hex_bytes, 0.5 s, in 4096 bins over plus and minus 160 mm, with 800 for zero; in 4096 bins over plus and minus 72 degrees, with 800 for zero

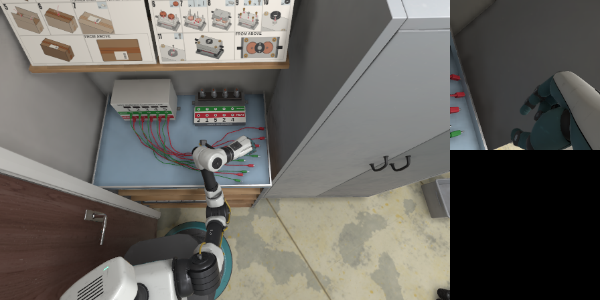R 86 991 366, 47 88 5, 63 -38 68, 10, tips 15 29 124, 15 65 125, 7 43 74, -10 40 66, -21 39 60. Base. Camera 2094, -1 94 34, 100 1 0

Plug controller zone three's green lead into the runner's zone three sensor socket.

A1566CAB17F8681539E37800800800800800800800800800800800800800800800800800800
